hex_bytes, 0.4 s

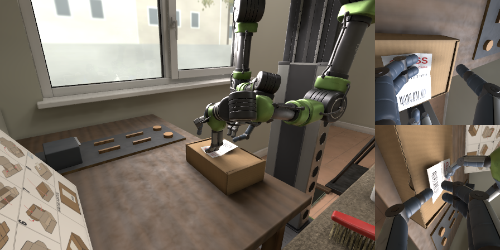R 170 294 697, -72 57 -39, -50 -82 -27, 13, tips 0 -16 146, 12 15 147, -12 14 146. L 59 300 676, -25 87 42, -43 -49 76, 64, tips 0 41 145, 12 -40 146, -12 -40 147. Base. Camera 410, -1 34 94, 100 2 0

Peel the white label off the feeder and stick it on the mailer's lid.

800800800800800800E5A8008008008008008008008008008008008008008008004D28008008008008008008008127F9800800800
